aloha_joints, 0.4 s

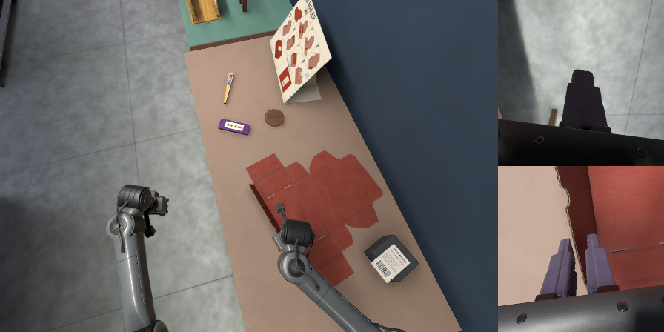R joints -12 16 -45 111 57 -93 141, 264 -125 104, 0 0 -100, 49 -87 0, 16. L joints -9 -5 20 103 -29 -93 12, 359 317 102, 0 0 -100, -7 100 0, 0. Torso joints 598. Base. Head 0 69. Camera 216 0 925, 36 0 -93, 0 -100 0
[-0.159, -0.088, 0.351, 1.804, -0.499, -1.632, 0.205, 0.00, -0.203, 0.283, -0.793, 1.943, 0.998, -1.628, 2.464, 0.17, 0.598, 0.000, 0.000, 0.000, 0.001, 1.200]

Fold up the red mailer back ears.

[-0.153, -0.092, 0.365, 1.799, -0.551, -1.632, 0.242, 0.00, -0.207, 0.283, -0.788, 1.945, 0.985, -1.626, 2.473, 0.17, 0.634, 0.000, 0.000, 0.000, 0.000, 1.200]
